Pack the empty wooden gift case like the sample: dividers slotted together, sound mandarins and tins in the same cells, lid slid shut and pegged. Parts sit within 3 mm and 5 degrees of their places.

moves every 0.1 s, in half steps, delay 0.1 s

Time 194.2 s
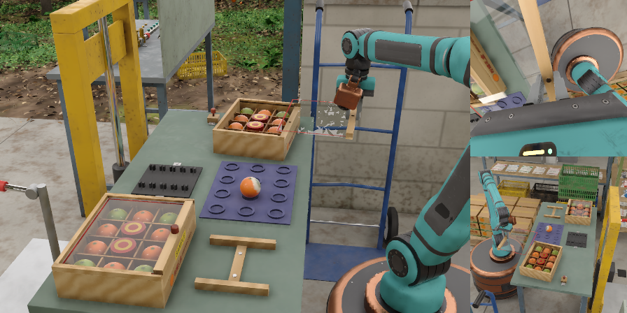C527 R590656626500600500596500473020

R529534568
R519538545501502502500
R510528523
hold
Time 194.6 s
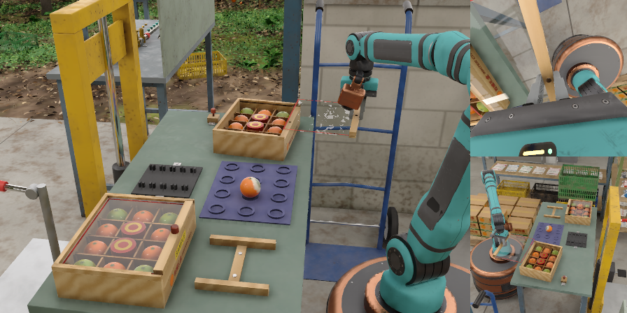C527 R595661637500600500596500472020

hold
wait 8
R500496497
hold
hold
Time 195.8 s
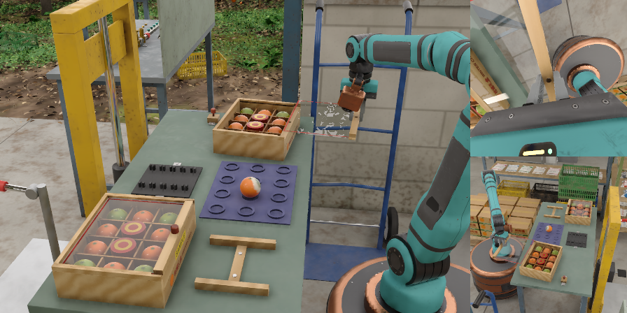C527 R595663638500600500596500472020

hold
R502510499
R502522499500500500500
R502526499
R500520500
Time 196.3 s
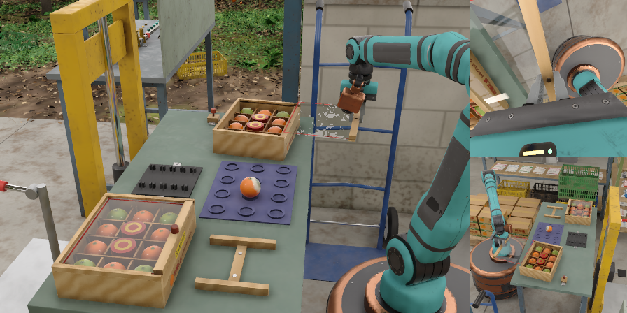C527 R596665638501600500596499472020

R494512502
R488506504
R479502506
R478498507
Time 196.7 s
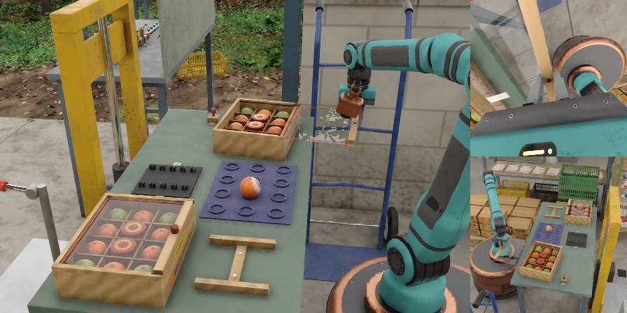C527 R595668638501600500596499472020

R476496505
R479496506
R485496504
hold
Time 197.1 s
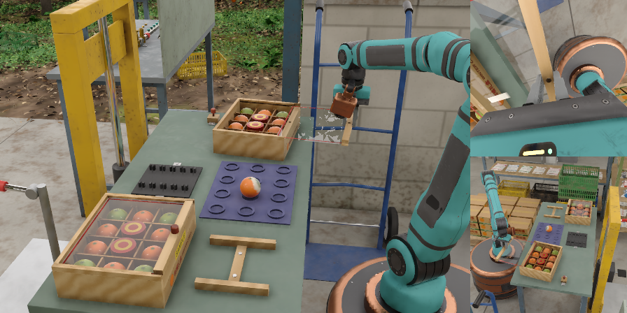C527 R590668640501600500596499472020

hold
hold
hold
R479496506
R456498511
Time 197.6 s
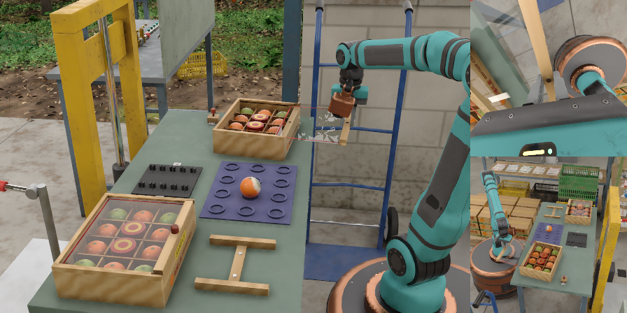C527 R589668640501600500596499472020

R433498518
R426498521
R417498523
R411498525501500504500
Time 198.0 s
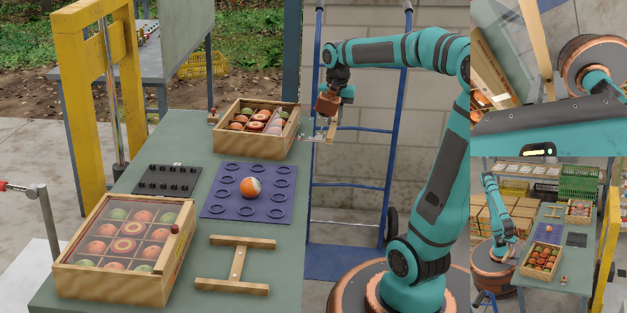C527 R577668644501600500596499472020

R407498526
R407496526
R405496527
R407496526
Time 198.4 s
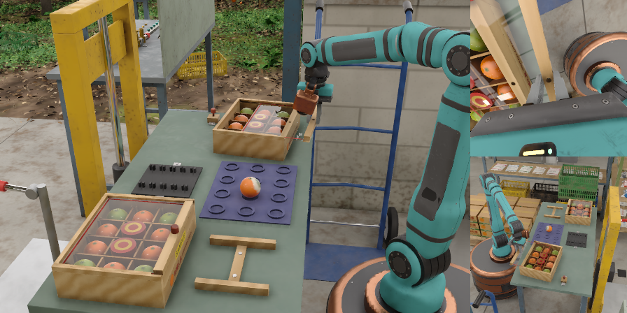C527 R561669649500600501596500471020

R421496522
R439496516
R460494510
R472496506
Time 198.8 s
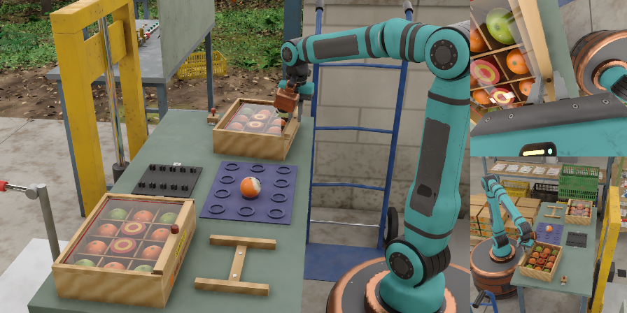C527 R547669653500600500596500472020

R484496502
hold
hold
hold
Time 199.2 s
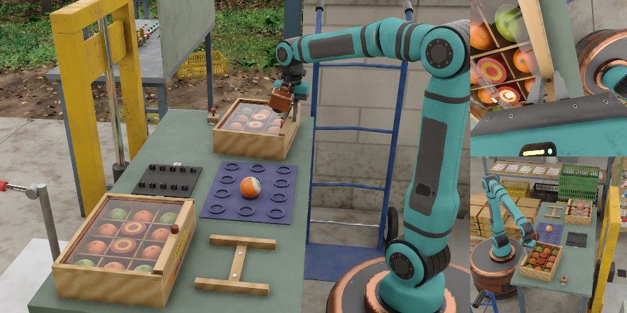C527 R544669653500600500596500472020

R502496499500500500514
hold
hold
hold
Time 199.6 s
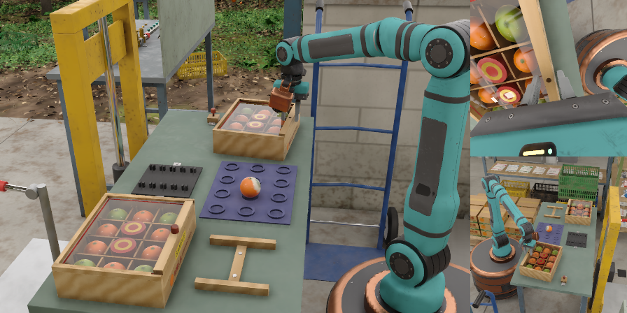C527 R544669654500600500596500472034

R500494497
R496472501
R484450509500502500500
R453442534500506500500
R416450559500510500500
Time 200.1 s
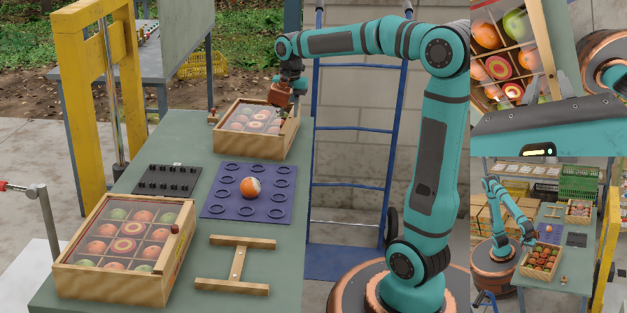C527 R542663655500600500596500471034

R387470579500512500500
R374484586500514500500
R371492588500514500500
R369496589501514502503
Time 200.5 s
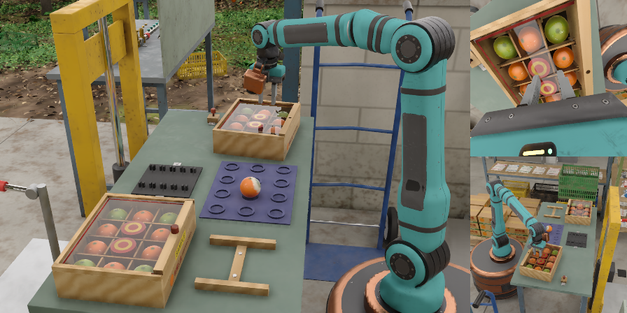C527 R523658669501600500593499464034

R369498589501514502500
R371500588501516502500
R374504586501514502500
R379512582501514502500
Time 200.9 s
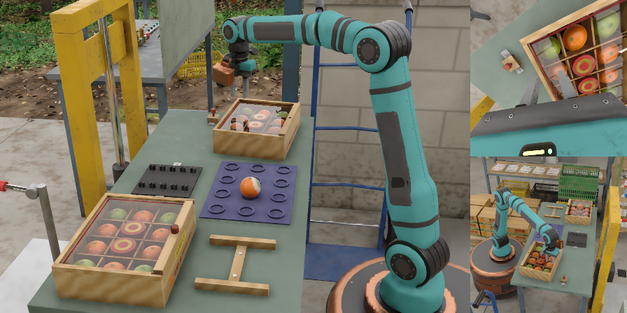C527 R499658685500600500589500455037

R394532573501512502500
R413550561501510502500
R442562539501506502500
R467560520
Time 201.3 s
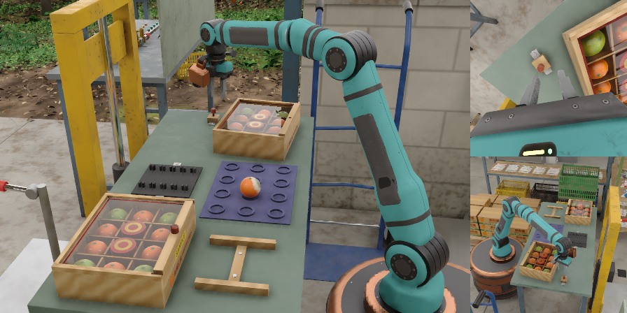C527 R481665698500600500586500449037

R488540507
hold
hold
hold
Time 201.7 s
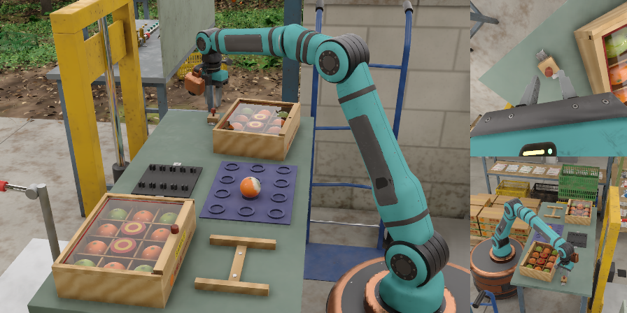C527 R478672700500600500586500448037

hold
R500498497
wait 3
R502510499
R500524497
R500534497
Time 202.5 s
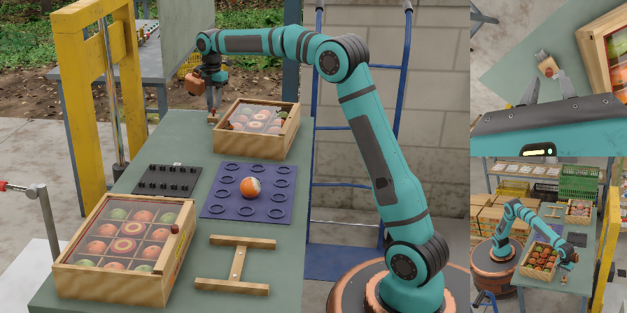C527 R478673700500600500586500448037

R499532496
R500518497
hold
R503498498
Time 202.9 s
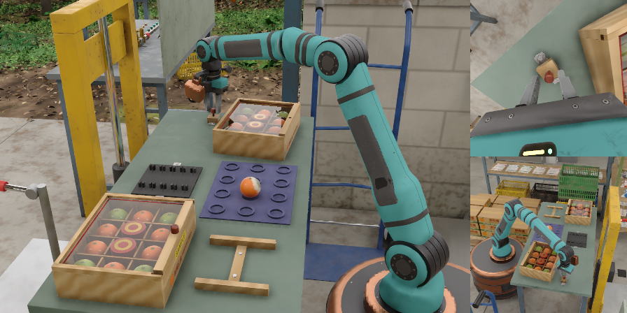C527 R477679700500600500586500448037

R503498498500502500463
hold
R500498497500500500500
hold
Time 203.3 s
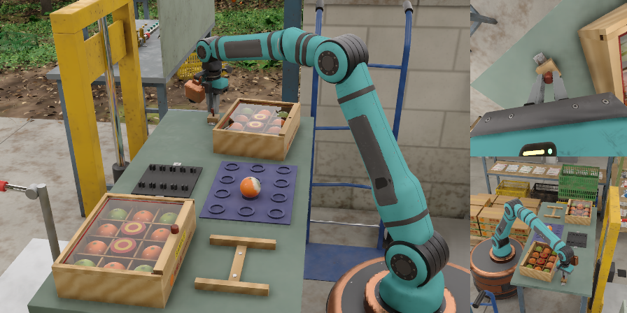C527 R478679700500600500585500448017

R500496497
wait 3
R502496499
hold
hold
R500470497
R502444496
R502420496
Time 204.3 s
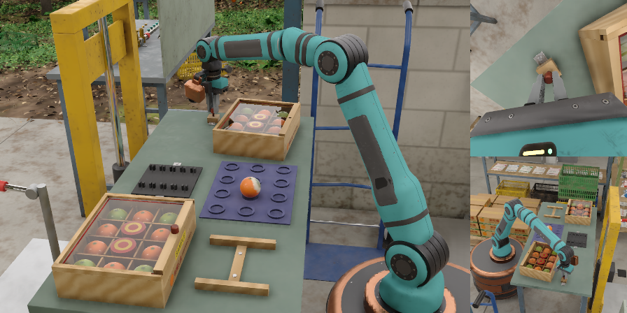C527 R478678700500600500585500448017

R505412496
R513406490
R525404481
R549410465
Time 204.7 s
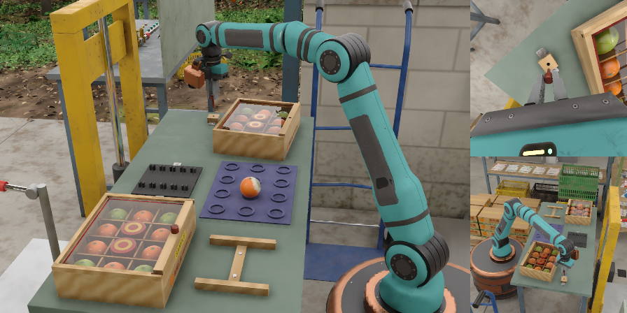C527 R478665700500600500585500448017

R571422448
R595444433
R609462422
R619482415
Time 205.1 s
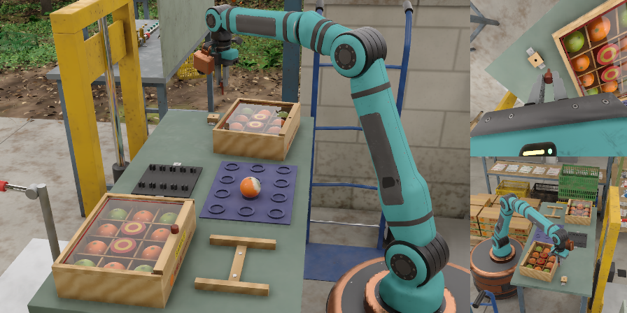C527 R487651693500600500585501448017

R625492413
R628496410
R628496410
R625498410
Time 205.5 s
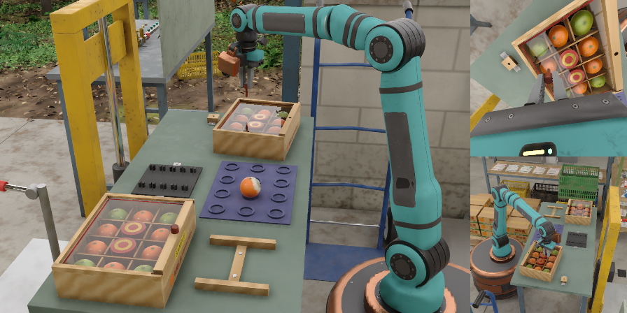C527 R511648677499600500585501448017

R620502414
R612508420
R603516427
R580528444
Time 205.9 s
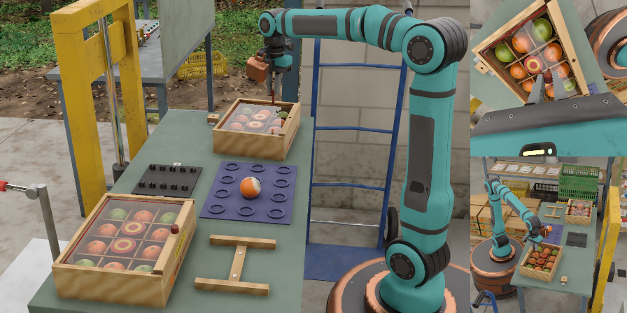C527 R533648661499600500585501448017

R554536462
R527528479
hold
hold
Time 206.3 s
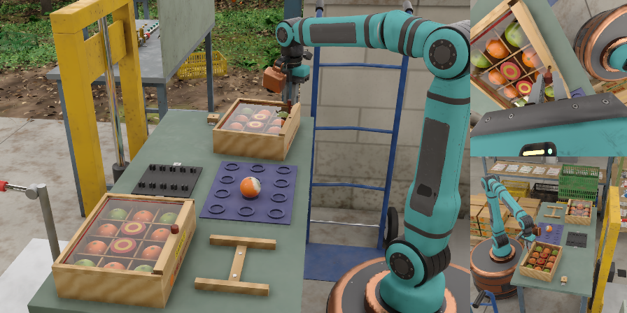C527 R543654654500600500585500448017

hold
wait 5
R500506497
R500516497
R500524497
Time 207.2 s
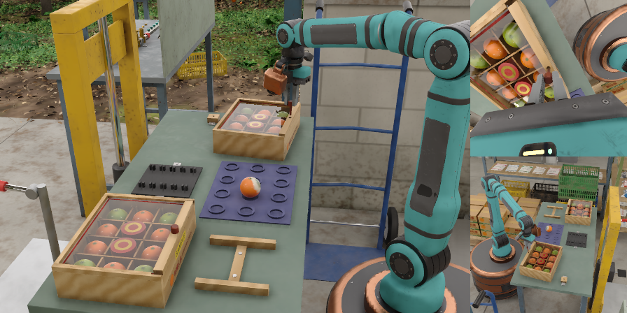C527 R544655653500600500585500448017

R502526499
R502530499
R502534499
R500532497
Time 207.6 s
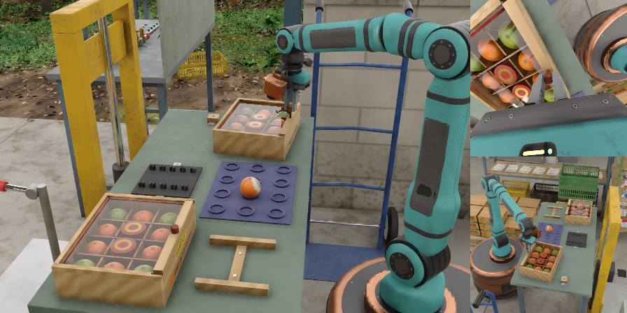C527 R544660653500600500585500448017

R502526496
hold
R502504499
hold
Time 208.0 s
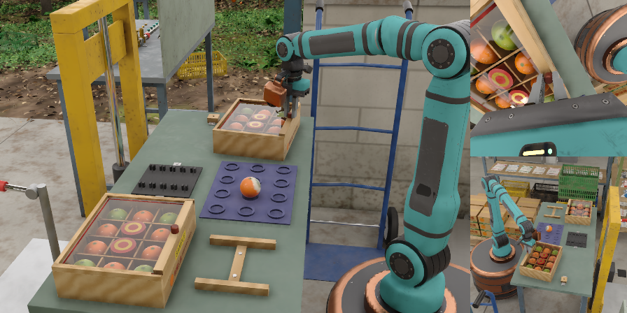C527 R544665653500600500585500448017

hold
hold
R500498497500500500523
hold
hold
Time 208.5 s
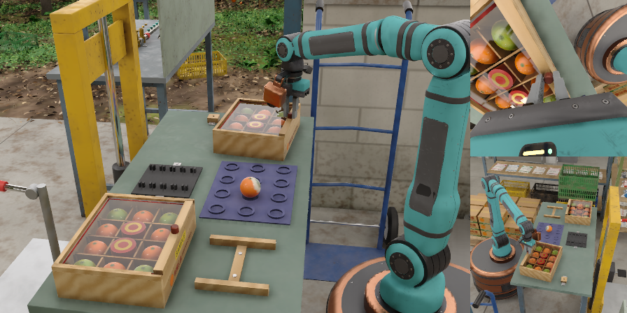C527 R544665653500600500585500448020

hold
R502484499
R502460499
R503430498
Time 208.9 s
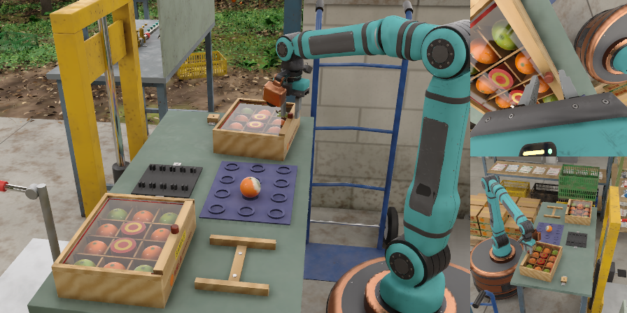C527 R544665653500600500585500448040

R503406498
R500390497
R500382497
R500392497500500500540
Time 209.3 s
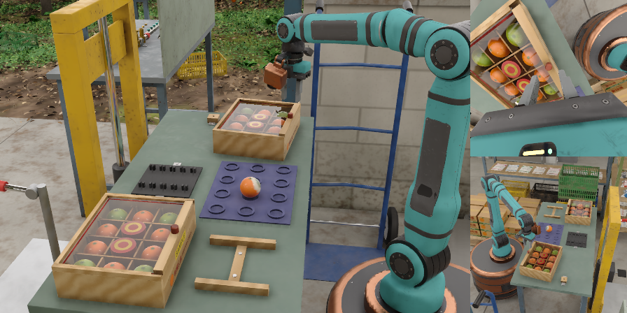C527 R544648653500600500585500448040

R503412498500500500540
R502440499500500500540
R502468499500500500537
hold
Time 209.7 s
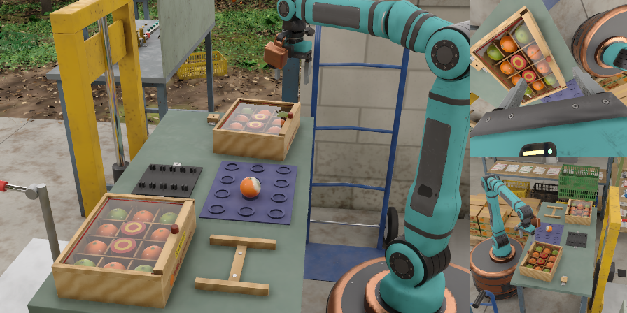C527 R544633653500600500585500448102

hold
hold
hold
hold
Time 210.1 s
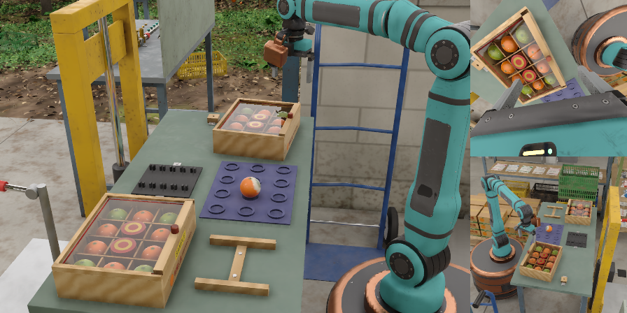C527 R544633653500600500585500448110

hold
hold
hold
hold
